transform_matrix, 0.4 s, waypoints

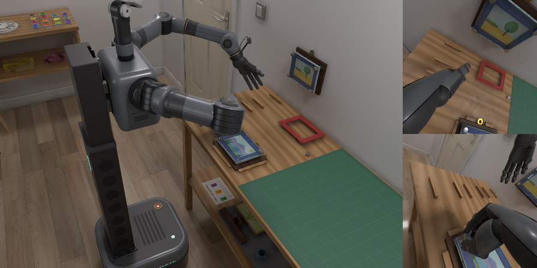R 407 -112 872, 0 0 -100, 79 61 0, 11, tips 17 30 124, 25 60 124, 6 55 125, -14 42 56. L 626 -20 1029, -9 -86 -50, -65 -33 68, 27, tips 58 -103 74, 33 -140 101, 6 -153 101, -22 -144 97. Base. Camera -223 -1243 1867, 34 71 -61, 91 -43 0
right matrix: -0.613 0.790 -0.001 0.407 0.790 0.613 -0.003 -0.112 -0.001 -0.002 -1.000 0.872; gripper: 0.011; thumb: 0.017 0.030 0.124; index: 0.025 0.060 0.124; middle: 0.006 0.055 0.125; ring: -0.014 0.042 0.056
left matrix: 0.753 -0.652 -0.085 0.626 -0.382 -0.328 -0.864 -0.020 0.536 0.683 -0.496 1.029; gripper: 0.027; thumb: 0.058 -0.103 0.074; index: 0.033 -0.140 0.101; middle: 0.006 -0.153 0.101; ring: -0.022 -0.144 0.097
base: 0.000 0.000 0.000

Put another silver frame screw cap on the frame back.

right matrix: -0.614 0.790 0.000 0.408 0.790 0.614 -0.003 -0.112 -0.002 -0.002 -1.000 0.861; gripper: 0.000; thumb: 0.019 0.046 0.119; index: 0.024 0.052 0.121; middle: 0.006 0.048 0.121; ring: -0.013 0.042 0.056
left matrix: 0.753 -0.652 -0.086 0.626 -0.382 -0.328 -0.864 -0.021 0.536 0.683 -0.496 1.029; gripper: 0.026; index: 0.034 -0.142 0.097; middle: 0.006 -0.152 0.102
